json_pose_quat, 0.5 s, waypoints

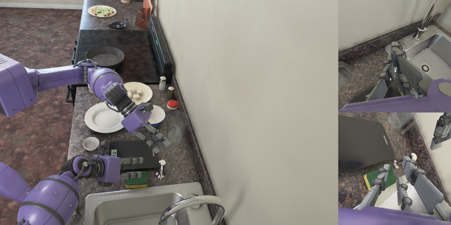R 567 235 97, 46 67 -58, 86 -17 49, 25. L 640 311 189, 81 -12 -58, 6 -96 28, 1. Camera 800 -252 906, -18 70 -68, 93 35 10
{"right": {"position": [0.567, 0.235, 0.097], "rotation": [0.073, -0.617, -0.642, -0.450], "gripper": 0.025}, "left": {"position": [0.640, 0.311, 0.189], "rotation": [0.113, 0.883, 0.090, 0.447], "gripper": 0.001}}

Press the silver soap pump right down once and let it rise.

{"right": {"position": [0.572, 0.243, 0.047], "rotation": [0.069, -0.619, -0.646, -0.441]}, "left": {"position": [0.664, 0.314, 0.155], "rotation": [0.114, 0.883, 0.089, 0.447], "gripper": 0.002}}
